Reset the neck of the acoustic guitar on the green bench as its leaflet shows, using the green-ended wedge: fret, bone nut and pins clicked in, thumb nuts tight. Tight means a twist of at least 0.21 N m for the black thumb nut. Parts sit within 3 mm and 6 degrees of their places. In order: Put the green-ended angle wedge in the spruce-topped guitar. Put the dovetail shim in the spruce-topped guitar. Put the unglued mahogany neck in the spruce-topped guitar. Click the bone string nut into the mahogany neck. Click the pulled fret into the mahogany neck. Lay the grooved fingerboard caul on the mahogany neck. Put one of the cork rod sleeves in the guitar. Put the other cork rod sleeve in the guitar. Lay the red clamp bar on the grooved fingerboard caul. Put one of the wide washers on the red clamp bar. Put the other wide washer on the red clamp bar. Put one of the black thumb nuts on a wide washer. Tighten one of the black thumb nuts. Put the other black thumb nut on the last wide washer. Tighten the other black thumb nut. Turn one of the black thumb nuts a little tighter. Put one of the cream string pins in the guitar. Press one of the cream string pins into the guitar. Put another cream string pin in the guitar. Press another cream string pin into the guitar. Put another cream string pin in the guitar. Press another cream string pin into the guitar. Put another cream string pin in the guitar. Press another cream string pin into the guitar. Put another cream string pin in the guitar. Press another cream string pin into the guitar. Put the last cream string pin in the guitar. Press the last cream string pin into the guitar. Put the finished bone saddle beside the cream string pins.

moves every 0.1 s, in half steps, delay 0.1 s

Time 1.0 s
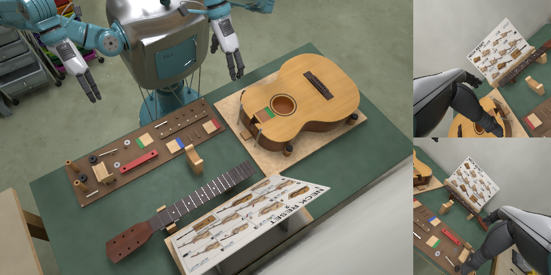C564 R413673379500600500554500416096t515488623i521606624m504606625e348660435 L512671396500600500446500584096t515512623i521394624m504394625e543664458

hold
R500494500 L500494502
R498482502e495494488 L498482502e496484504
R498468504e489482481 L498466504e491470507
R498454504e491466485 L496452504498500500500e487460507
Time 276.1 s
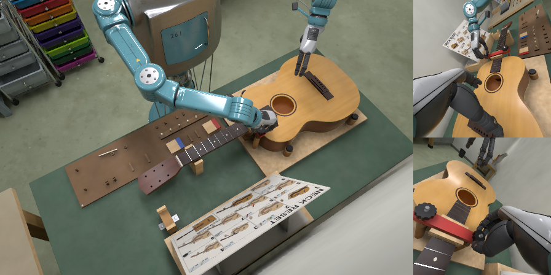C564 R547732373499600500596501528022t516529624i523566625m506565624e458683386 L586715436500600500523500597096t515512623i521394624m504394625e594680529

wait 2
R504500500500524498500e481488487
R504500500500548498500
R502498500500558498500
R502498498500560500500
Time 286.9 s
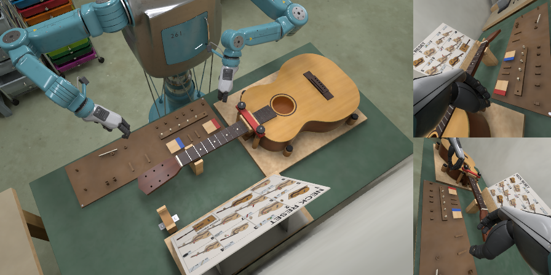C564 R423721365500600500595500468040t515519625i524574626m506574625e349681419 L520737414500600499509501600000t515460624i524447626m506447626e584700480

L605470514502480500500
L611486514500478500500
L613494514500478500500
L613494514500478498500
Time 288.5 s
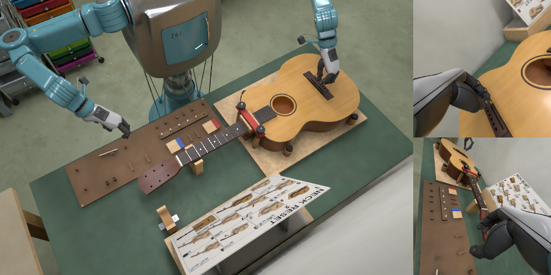C564 R423721365500600500595500468040t515519625i524574626m506574625e349681419 L613729425500600500450500586000t515460624i524447626m506448626e595687519

L518518501
hold
L500502500
hold
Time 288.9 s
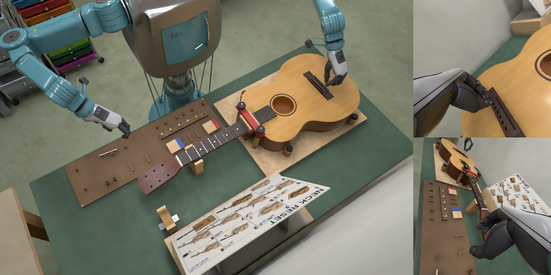C564 R423721365500600500595500468040t515519625i524574626m506574625e349681419 L617732425500600500448500585000t515460624i524447626m506448626e595687518

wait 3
L500500500496500498500
L498502502494500494500
L498504502494500494500
L500504502494500494500
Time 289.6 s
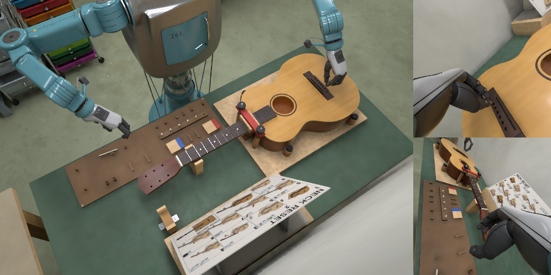C564 R423721365500600500595500468040t515519625i524574626m506574625e349681419 L616732425503600497448504585000t515460624i524447626m506448626e595688520

L500506502e499496512
L500510502498500498500e500496506
L500510500498500498500e500498502
L500510500
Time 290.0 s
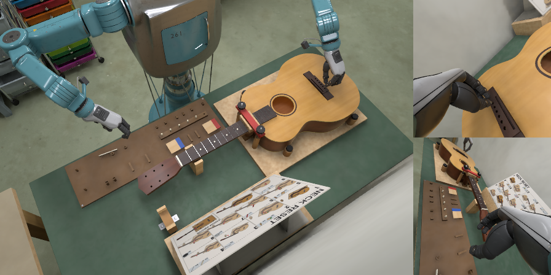C564 R423721365500600500595500468040t515519625i524574626m506574625e349681419 L617733426505600495448507585000t515460624i524447626m506448626e595687522

L500508500
L500506500
hold
hold
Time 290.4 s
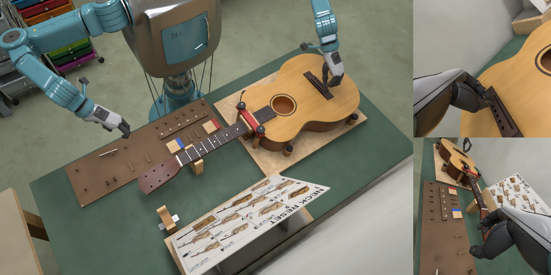C564 R423721365500600500595500468040t515519625i524574626m506574625e349681419 L617735426506600495448508585000t515460624i524447626m506448626e595687522

hold
L500506500
L500512500
L500514500
L500514500m500502499
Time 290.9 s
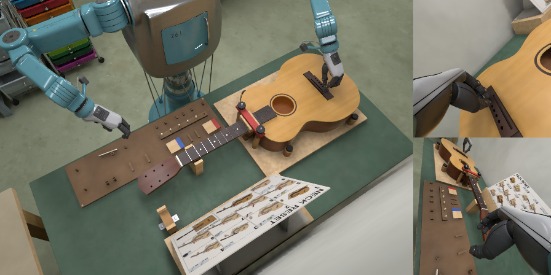C564 R423721365500600500595500468040t515519625i524574626m506574625e349681419 L617736426506600494448508585000t515460624i524447626m506448626e595688522

Lt500497499i500501499m500500499
Lt500501500i500498500m500497500
Lt500503500i500497500m500496500
Li500497500m500496500
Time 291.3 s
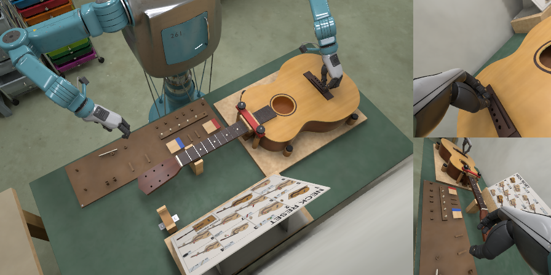C564 R423721365500600500595500468040t515519625i524574626m506574625e349681419 L617738426506600495448508585000t515460624i524446625m506447625e595688522

Lt500503500i500497500
Lt500501500i500498500
Li500499500
hold
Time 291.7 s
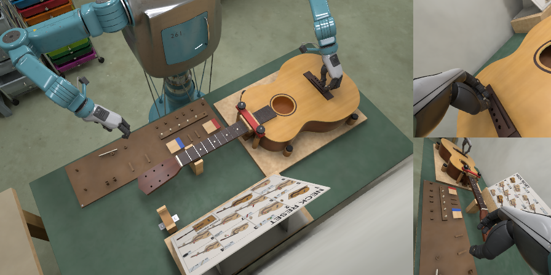C564 R423721365500600500595500468040t515519625i524574626m506574625e349681419 L617738426506600495448508585006t515464624i524443625m506443625e595688522

Li500501500
hold
Lt500502500i500499500m500498500
Li500498500
L500496498
L502484496502500502500
L505474492504498504500
L509480485506498506500
